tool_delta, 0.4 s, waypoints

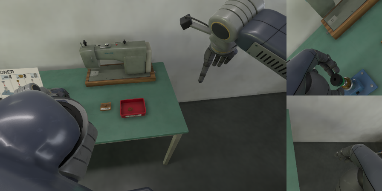R 227 306 383, 0 100 0, 58 0 82, 96, tips 15 -12 123, 21 106 124, 4 106 125, -13 107 122, -28 104 102. L -446 614 473, 0 100 -1, 1 -1 -100, 32, tips 15 -23 124, 24 -70 125, 6 -70 125, -10 -41 66, -21 -39 59. Camera 750, 0 76 65, 100 0 0

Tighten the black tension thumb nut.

R500500500500500500500 L501499499501501422474t500491499i499506499m500506499r500500500l500500500
